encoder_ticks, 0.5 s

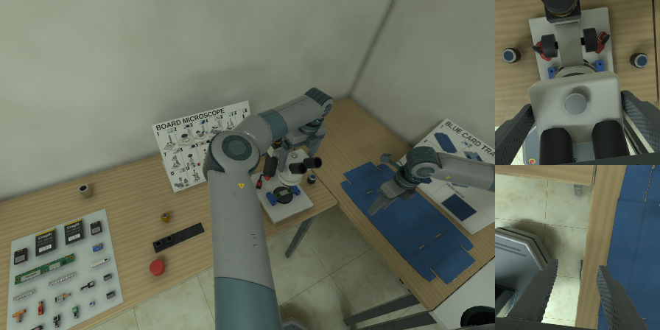R joints 80 69 -84 128 -95 90 -131, 460 -358 172, 0 0 -100, 17 -98 0, 53. L joints 100 -2 -100 64 104 -84 75, 670 -102 252, 0 0 -100, 18 -98 0, 116. Torso joints 752. Base. Camera 190 273 909, 59 -24 -77, -28 -96 8
2957,2828,1095,3502,967,3072,558,53,3186,2024,906,2776,3228,1087,2901,116,752,0,0,2048

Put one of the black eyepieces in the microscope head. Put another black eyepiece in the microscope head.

2951,2690,1099,3326,950,3076,518,53,3230,2041,942,2765,3250,1031,2880,116,752,0,0,2048
